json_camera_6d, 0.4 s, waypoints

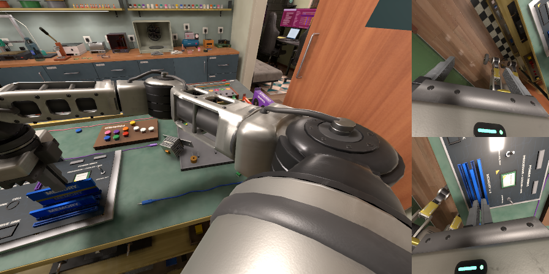R -351 112 362, 1 77 64, -32 -61 73, 6. L -499 223 -79, 0 77 64, 57 -53 63, 110. Base. Head -55 40. Camera 438, 0 -77 -64
{"right": {"position": [-0.351, 0.112, 0.362], "rotation": [-0.949, 0.209, -0.237, -0.316, -0.606, 0.730], "gripper": 0.006}, "left": {"position": [-0.499, 0.223, -0.079], "rotation": [-0.819, -0.369, 0.440, 0.574, -0.525, 0.628], "gripper": 0.110}, "base": [0.000, 0.000, 0.000], "head": [-0.958, 0.697]}

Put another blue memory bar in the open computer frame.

{"right": {"position": [-0.364, 0.137, 0.373], "rotation": [-0.949, 0.205, -0.241, -0.316, -0.607, 0.729], "gripper": 0.000}, "left": {"position": [-0.499, 0.223, -0.079], "rotation": [-0.819, -0.368, 0.440, 0.574, -0.526, 0.628], "gripper": 0.110}, "base": [0.000, 0.000, 0.000], "head": [-0.958, 0.697]}
